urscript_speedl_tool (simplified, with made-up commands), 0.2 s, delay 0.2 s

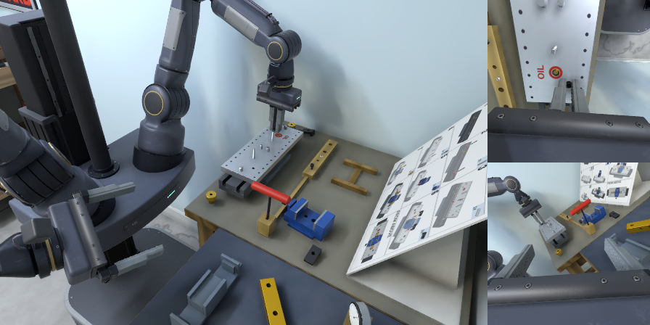R -160 398 370, 78 17 60, 50 40 -77, 110. L 100 475 799, -1 100 1, -82 -1 58, 8. Base. Camera 547, 1 60 80, 100 -2 0

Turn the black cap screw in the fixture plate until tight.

right: speedl(in_tool([0.000, 0.000, 0.000, 0.00, 0.00, 0.00]), a=5)
right: rq_move(0)
left: speedl(in_tool([0.000, 0.000, 0.000, 0.00, 0.00, 0.00]), a=5)
left: rq_move(203)
set_base([0.000, 0.000, 0.00])
